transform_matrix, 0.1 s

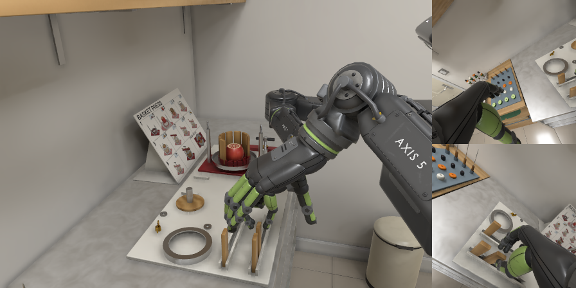R 418 -10 118, -1 0 -100, 98 -21 -1, 20, tips 15 29 125, 24 64 126, 7 64 125, -10 40 66, -21 39 59. L 405 249 318, 0 -1 -100, -100 -1 0, 96, tips 15 12 123, 21 -106 124, 4 -106 125, -13 -107 122, -28 -104 102. Base. Camera 436 693 626, 10 -92 -39, -99 -10 -4
right matrix: 0.208 0.978 -0.006 0.418 0.978 -0.208 -0.002 -0.010 -0.003 -0.006 -1.000 0.118; gripper: 0.020; thumb: 0.015 0.029 0.125; index: 0.024 0.064 0.126; middle: 0.007 0.064 0.125; ring: -0.010 0.040 0.066; little: -0.021 0.039 0.059
left matrix: 0.009 -1.000 -0.004 0.405 -1.000 -0.009 -0.009 0.249 0.009 0.004 -1.000 0.318; gripper: 0.096; thumb: 0.015 0.012 0.123; index: 0.021 -0.106 0.124; middle: 0.004 -0.106 0.125; ring: -0.013 -0.107 0.122; little: -0.028 -0.104 0.102
base: 0.000 0.000 0.000

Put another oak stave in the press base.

right matrix: 0.209 0.978 -0.006 0.419 0.978 -0.209 -0.001 -0.010 -0.002 -0.005 -1.000 0.103; gripper: 0.009; thumb: 0.015 0.035 0.125; index: 0.024 0.058 0.126; middle: 0.007 0.059 0.125; little: -0.021 0.038 0.058
left matrix: 0.009 -1.000 -0.004 0.405 -1.000 -0.009 -0.007 0.249 0.007 0.004 -1.000 0.318
